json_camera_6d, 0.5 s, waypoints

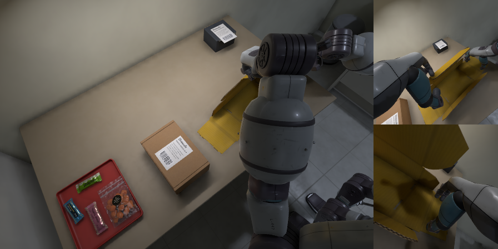R 431 -236 945, 4 45 89, -69 -63 35, 85, tips 21 6 154, 30 111 154, 6 111 155. L 222 -135 649, 27 43 86, 41 76 -51, 26, tips 24 -26 133, 25 -91 135, 9 -54 93. Base. Camera 776, -4 -45 -89
{"right": {"position": [0.431, -0.236, 0.945], "rotation": [-0.720, 0.632, -0.288, -0.693, -0.632, 0.346], "gripper": 0.085, "thumb": [0.021, 0.006, 0.154], "index": [0.030, 0.111, 0.154], "middle": [0.006, 0.111, 0.155]}, "left": {"position": [0.222, -0.135, 0.649], "rotation": [0.872, -0.489, -0.029, 0.407, 0.756, -0.512], "gripper": 0.026, "thumb": [0.024, -0.026, 0.133], "index": [0.025, -0.091, 0.135], "middle": [0.009, -0.054, 0.093]}, "base": [0.000, 0.000, 0.000]}

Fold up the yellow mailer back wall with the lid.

{"right": {"position": [0.433, -0.229, 0.960], "rotation": [-0.720, 0.631, -0.288, -0.692, -0.627, 0.357], "gripper": 0.087, "thumb": [0.023, 0.006, 0.154], "index": [0.030, 0.111, 0.154], "middle": [0.006, 0.116, 0.156]}, "left": {"position": [0.249, -0.116, 0.654], "rotation": [0.941, -0.333, -0.056, 0.257, 0.813, -0.523], "gripper": 0.026, "thumb": [0.024, -0.026, 0.133], "index": [0.025, -0.090, 0.135], "middle": [0.009, -0.054, 0.093]}, "base": [0.000, 0.000, 0.000]}
